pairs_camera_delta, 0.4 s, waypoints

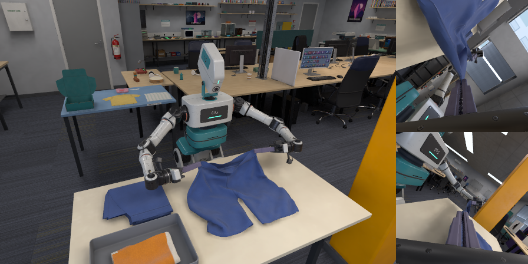R 0 168 1201, 83 -24 51, 50 -11 -86, 4. L 328 109 1325, -98 10 -17, 16 -5 -99, 3. Base. Camera 1635, 1 -89 -46

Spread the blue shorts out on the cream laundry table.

R: position x=-1 y=+0 z=+3 rotation rx=+0.0 ry=+0.0 rz=+0.1 grip=+2 | L: position x=-1 y=+1 z=+3 rotation rx=+0.0 ry=+0.2 rz=-0.2 grip=-3 | base forward=+0 left=+0 turn_left=+0.0
